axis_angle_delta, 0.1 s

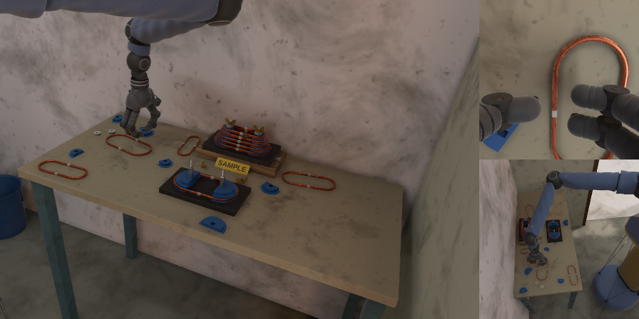R 789 -326 47, 0 0 -100, -87 50 0, 25, tips 0 -28 159, 15 20 160, -15 19 160. Base. Camera -435 -689 702, 86 0 -51, 5 -99 9

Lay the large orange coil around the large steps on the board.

position: 0.7 0.8 -1.0; rotation: -0.12 -0.24 0.96 1.5; gripper: 1.8; thumb: 0.0 0.7 0.0; index: 0.0 0.0 0.0; middle: 0.0 0.0 0.0
base: 0.0 0.0 0.0
